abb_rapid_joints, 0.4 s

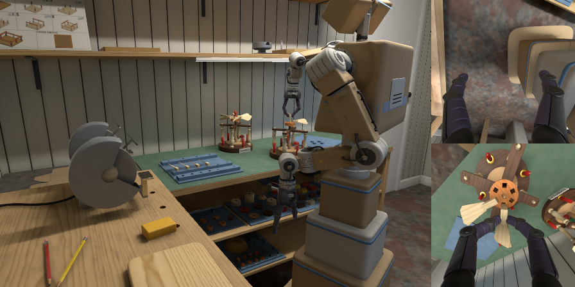R joints 114 31 -119 86 -73 16 113, 458 -305 1017, 6 -3 -100, 86 51 4, 6, tips 0 -10 145, 0 12 146. L joints -34 -8 0 115 32 -78 54, 130 290 705, 0 0 -100, 0 -100 0, 126, tips 0 75 146, 0 -74 147. Torso joints 557. Base. Camera -361 1183 1263, 67 -70 -24, -73 -69 -1
T_ROB_R: MoveAbsJ [113.6,30.8,-119.4,86.3,-73.4,16.5,112.9], vmax, fine, tool0;
T_ROB_R: g_MoveTo 5.5;
T_ROB_R: Set_thumb [0.0,-10.5,145.1];
T_ROB_R: Set_index [0.0,11.6,146.1];
T_ROB_L: MoveAbsJ [-33.8,-7.5,0.1,114.6,32.0,-78.2,54.1], vmax, fine, tool0;
T_ROB_L: g_MoveTo 126.1;
T_ROB_L: Set_thumb [0.0,74.6,146.0];
T_ROB_L: Set_index [0.0,-74.1,146.5];
Set_torso [557.2];
Set_base [0.0,0.0,0.0];

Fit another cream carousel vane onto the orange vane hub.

T_ROB_R: MoveAbsJ [112.4,31.1,-119.5,86.3,-72.6,15.5,112.9], vmax, fine, tool0;
T_ROB_R: g_MoveTo 0.0;
T_ROB_R: Set_thumb [0.0,8.1,135.1];
T_ROB_R: Set_index [0.0,-18.6,128.8];
